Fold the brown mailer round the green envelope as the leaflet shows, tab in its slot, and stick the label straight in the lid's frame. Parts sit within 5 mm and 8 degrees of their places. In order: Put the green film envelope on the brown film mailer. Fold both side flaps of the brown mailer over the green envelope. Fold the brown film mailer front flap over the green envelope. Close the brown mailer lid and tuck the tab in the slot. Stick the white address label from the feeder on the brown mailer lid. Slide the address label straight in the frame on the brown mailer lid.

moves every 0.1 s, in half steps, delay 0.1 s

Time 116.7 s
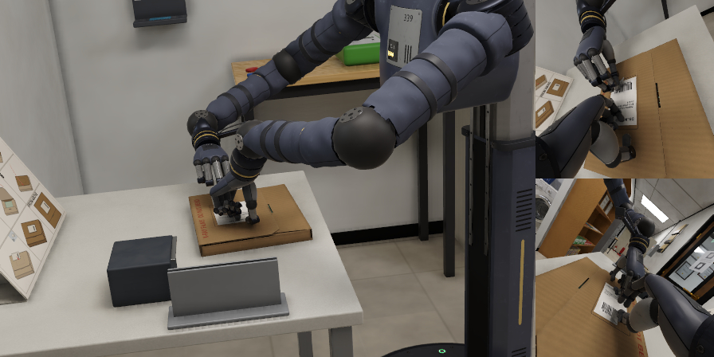C520 R464638620510587451518450415009t514537623i524561625m507561625r490540566l479539560e504588717 L474645596505600493563492423013t517473606i517432608m506457574r490460566l478461559e530579515

Rt501495502 Li500502502
Rt500497501
Rt500497501
hold
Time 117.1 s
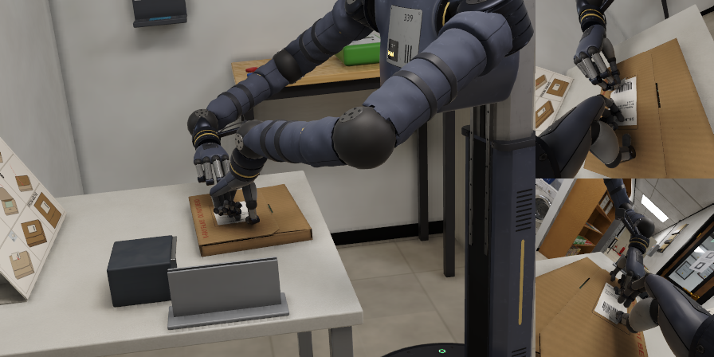C520 R464638620510587451518450415012t515534624i524561625m507561625r490540566l479539560e504588718 L474645596505600493563491423013t517473606i517433608m506457574r490460566l478461559e530579515

Rt500496501
Li500502502
R498498502
R496492504t500495501
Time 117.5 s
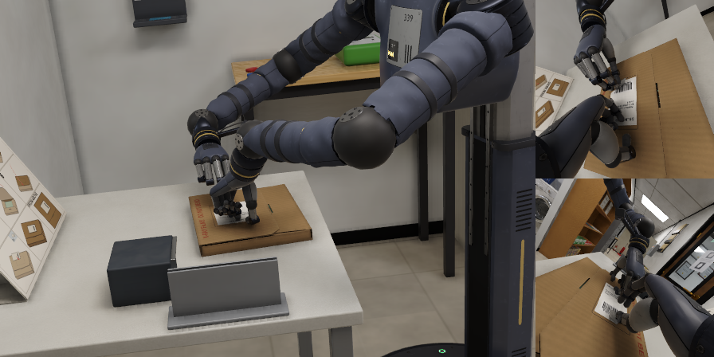C520 R464638620510587451518450415012t515534624i524561625m507561625r490540566l479539560e504588718 L474645596505600493563491423013t517473606i517433608m506457574r490460566l478461559e530579515

R493484509
R493480517
R492478523t502497500
R492480519t501501500
